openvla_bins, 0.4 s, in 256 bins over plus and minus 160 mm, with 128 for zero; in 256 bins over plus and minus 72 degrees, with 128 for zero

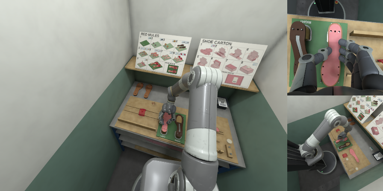R 187 224 927, -15 92 38, -96 -22 17, 21, tips 0 -22 174, 30 18 176, 0 22 178, -30 24 177. Base. Camera 1710, 0 -68 -73

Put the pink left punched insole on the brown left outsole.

128 131 131 129 129 128 11 128 128 128 128 128 128 128 128 128 128 128 128 128 128 128
